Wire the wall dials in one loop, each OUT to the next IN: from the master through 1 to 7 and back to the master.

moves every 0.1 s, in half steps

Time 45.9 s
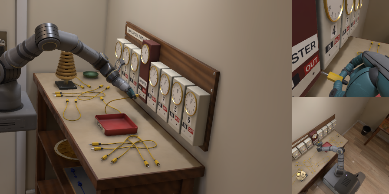C519 R503665717560576525538500408000t516533589i515551591m506538552e416598676

R502500500m500500501
R506504503
R509508506
R513512508
R513512508
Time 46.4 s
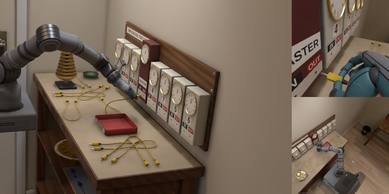C519 R505666717559576525538500408000t516532589i516551591m506538553e418599677

R513508506
R509502504
R510500502
R508498503
R507494505500500502500
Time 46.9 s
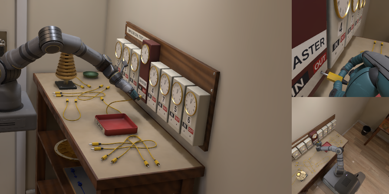C519 R507667718560576525538500408000t516532589i516551591m506538553e419600678

R505488505499500504500
Rt501510495i501489493
R503494505498500502500t502512494i502487492
Rt502514492i503485490
Rt502516490i504484489
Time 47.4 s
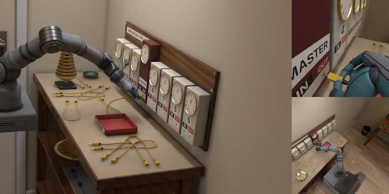C519 R507666719558578524538500408000t516533589i515551591m506538553e420600678

R502498500t502518488i504482487
Rt503520487i505480486
R506498501
R508498503i505480485
R511498506e508512499
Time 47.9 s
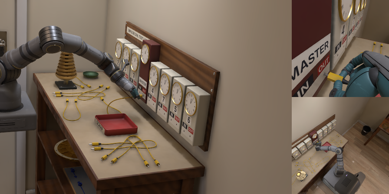C519 R508666719558578524538500408000t516533589i515551591m506538553e420601679

R513498506
R513498508
R513498508
R512498510
R514498511
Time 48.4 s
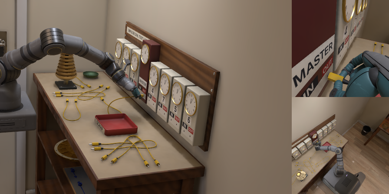C519 R509666720558578524538500407000t516533589i515551591m506538553e421602679

R514498511
R512498510
hold
R513500508
hold
hold
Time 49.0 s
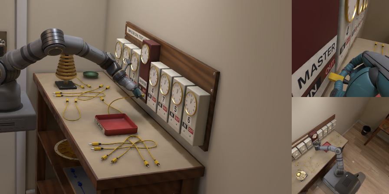C519 R510666721558578523538500407000t515533589i515551591m506538553e422603680

R504500503t502515491i503484491
R498500500t501505497i501494497
R496500497t500499500i500500501
Ri500501500
Rt499498500i500501500
Rt500498500i500502499
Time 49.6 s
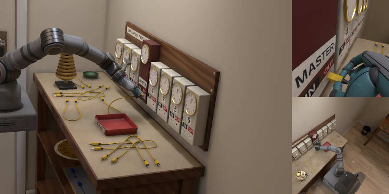C519 R509666720558578524538500408002t515531589i515554591m506538553e421602679

Rt499496501i499504500
Rt499496500i499504500
Rt499496500i499502500m500500501
R498496500t500496500m500499504
R489476496t500495501m500498506
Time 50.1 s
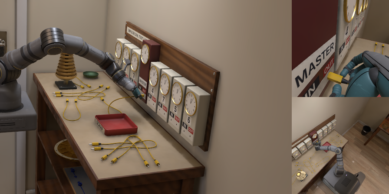C519 R509666720558578524538500408009t514526589i514557591m506537555e421602679

R472454495500494500500m500499506
R445438498502472498500t500497501m500500505
R421442510503446496500m500500504e401432441
R416474550505424495500t500499500
R422508592505416495500
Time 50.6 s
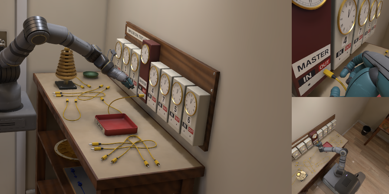C519 R496656725550576543565500424012t514522590i514557591m506536562e407591671

R433534624507412495500e494512468
R437542635507412495500e519532471
R437544637509410496500e537546474
R435544637509410497500e546554484
R428542629510412500500
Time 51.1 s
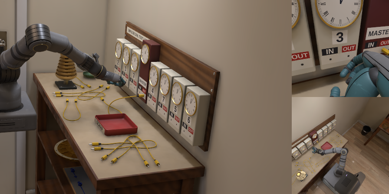C519 R482664751519572567596500473012t514522590i514557591m506536562e410597666

R417542613510412500500
R396540569510412500500
R386544526510416502500
R409560500508438501500
R448574495504464503500
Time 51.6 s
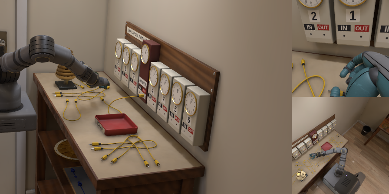C519 R459675765475567569594500534012t514522590i514557591m506536562e414606662

R480562496
R496536499
hold
hold
hold
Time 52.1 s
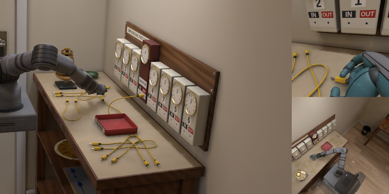C519 R458681765472567568593500538012t514522590i514557591m506536562e418613659

R523514518
R543530534502502500500
R548544537502504500500
R536548527
R518544513
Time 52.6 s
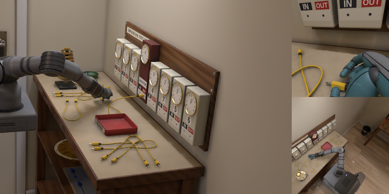C519 R465688770473567569593500537012t514522590i514557591m506536562e424620664

R507536507
R504524503
R500514500
hold
Rm499500503
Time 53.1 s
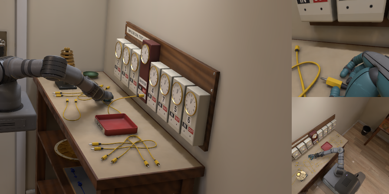C519 R466691771473567569593500536012t515522590i514557591m506536561e426624665

Ri500500501
Rt499500501
Rt499504501i500496501
hold
Rt499504500
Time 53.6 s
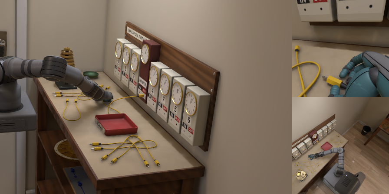C519 R466691770473567570593499536009t516524591i515555591m505536563e426625664

Rt499502500i500496501
Rt498498500i500496501
Ri500496501
Ri500496501
Ri500495500
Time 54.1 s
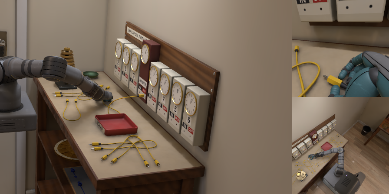C519 R466691771473567570593499536008t516524590i515552591m505536563e426625665

hold
Ri500495500
hold
Ri500496501
Rt499501500i500499500m500500499
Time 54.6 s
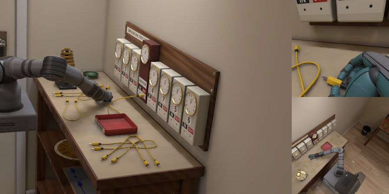C519 R466691771473567570593499536006t516524590i516548591m505536563e426625665

Rt500511496i502491495m501500498
Rt501519491i503485489m501500497
Rt502522487i504481485
Rt502523487i503481485m500500497
Rt502523486
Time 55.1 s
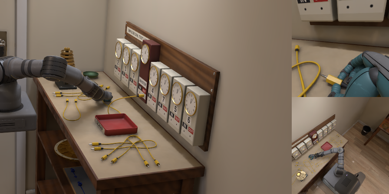C519 R466691771473567569593499536002t516527590i516545590m505538560e426625665

Rt502523486i505481486m500500497
Ri505480485
Rt502523485m500500497
hold
R500496502
